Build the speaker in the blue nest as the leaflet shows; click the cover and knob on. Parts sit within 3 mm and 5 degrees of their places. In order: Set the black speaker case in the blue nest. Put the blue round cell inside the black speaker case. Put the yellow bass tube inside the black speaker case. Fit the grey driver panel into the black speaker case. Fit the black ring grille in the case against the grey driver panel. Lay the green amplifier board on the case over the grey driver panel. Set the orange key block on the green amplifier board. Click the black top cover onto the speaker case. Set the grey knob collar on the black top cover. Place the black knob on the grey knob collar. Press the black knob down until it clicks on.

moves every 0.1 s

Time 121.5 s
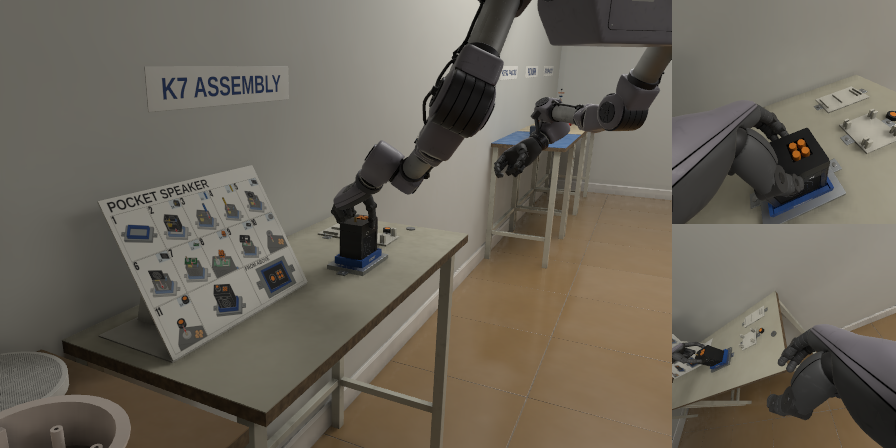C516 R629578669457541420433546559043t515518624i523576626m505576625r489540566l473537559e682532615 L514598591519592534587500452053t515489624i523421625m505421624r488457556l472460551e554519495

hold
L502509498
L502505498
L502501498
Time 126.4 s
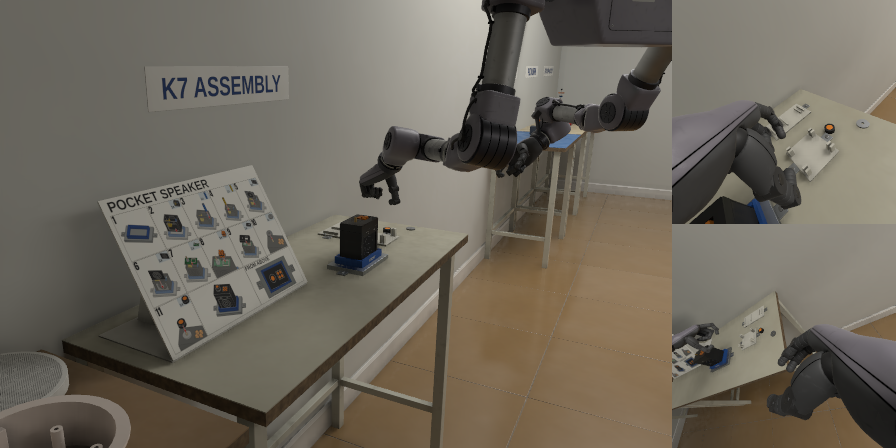C516 R629577669457541420433546559043t515518624i523576626m505576625r489540566l473537559e682532615 L534594628516597519565504424027t515483609i523425610m505457574r489460566l473462559e572539522

L528508553496521507500t500495499i500502499
L528510552496521507500t501491498i500507498m500500497r500500498l500500498
L527513551496521507500t500498499i500502499m500500499r500501500l500501500
L526516549496521507500t500502501i500499501m500500501
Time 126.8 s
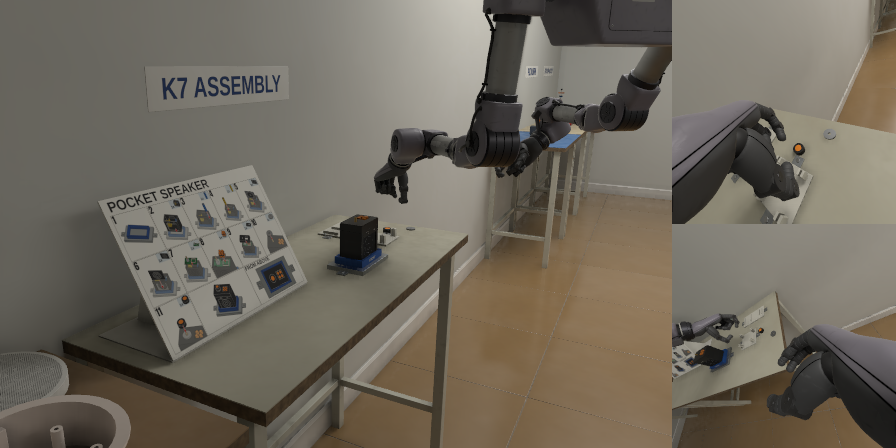C516 R629577669457541420433546559043t515518624i523576626m505576625r489540566l473537559e682532615 L545599649511599509538504408019t516477607i523429608m505457573r489460565l473463559e582543546

L525521547496521507500l500500501
L524525544496520507500m500500501r500500501
L521530538497519507500t500501500
L516532529498515506500
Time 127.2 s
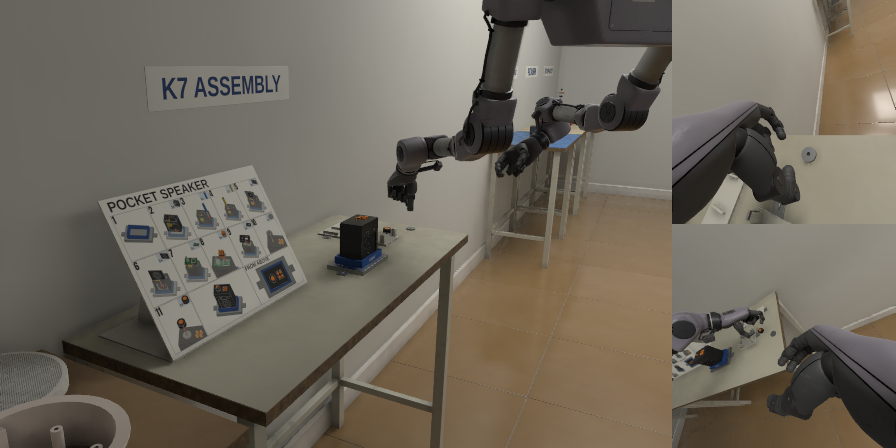C516 R630577669457541420434546559043t515518624i523576626m505576625r489540566l473537559e682532615 L554610667503600502511502401023t516480609i523427610m505457574r489460566l473462559e585540569

L510530517498510504500
L506524509499506502500
L502514504500503501500
L500506500
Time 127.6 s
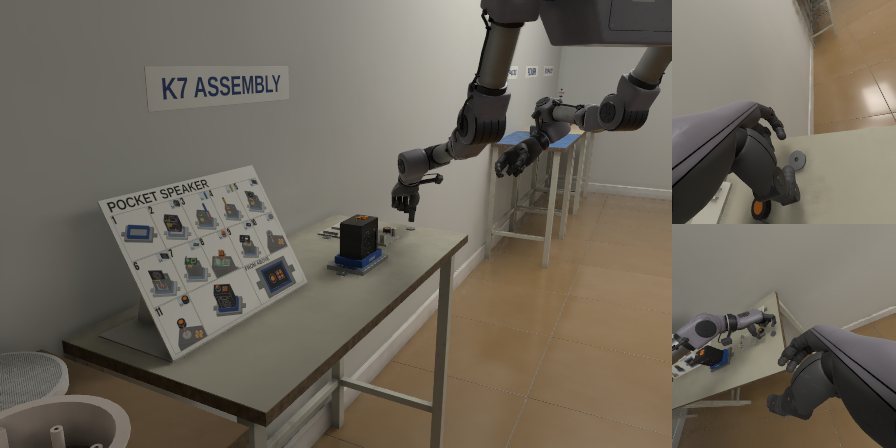C516 R629577669457541420433546559043t515518624i523576626m505576625r489540566l473537559e682532615 L557619671500600501502501400023t515480609i523427610m505457574r489460566l473462559e583536579

hold
hold
L500501500
L500506499499500500500
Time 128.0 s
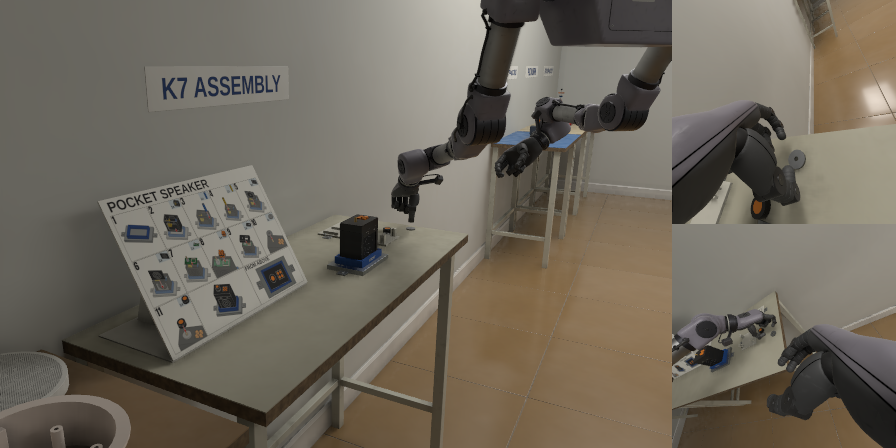C516 R629577669457541420433546559043t515518624i523576626m505576625r489540566l473537559e682532615 L557619670500600501502501400023t515480609i523427610m505457574r489460566l473462559e583536579

L500511498
L500513499
L500514500
L500513501
